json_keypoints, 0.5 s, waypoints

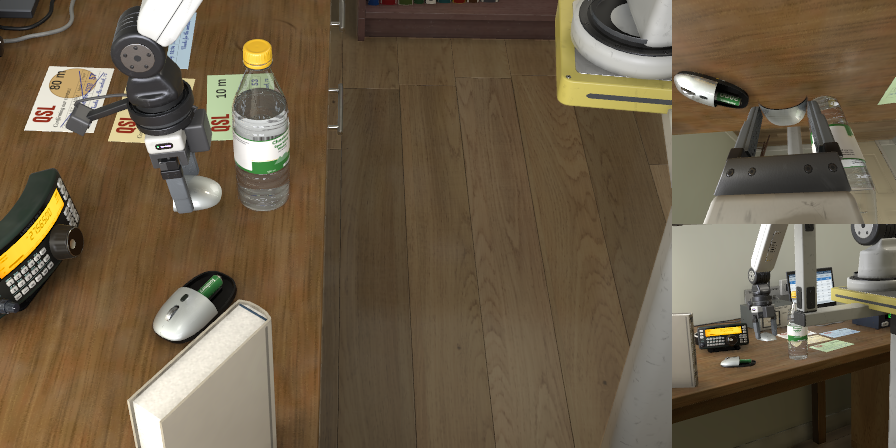R 574 68 78, -16 -1 -99, 12 -99 -1, 53. Camera 299 978 907, 8 -72 -69, -99 -13 1
{"arm": {"points": [593.4, 68.9, 196.3, 569.7, 104.0, 78.3, 578.6, 31.9, 77.4]}}

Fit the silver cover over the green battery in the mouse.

{"arm": {"points": [564.6, 122.6, 188.7, 527.4, 137.9, 70.4, 573.6, 86.1, 69.6]}}
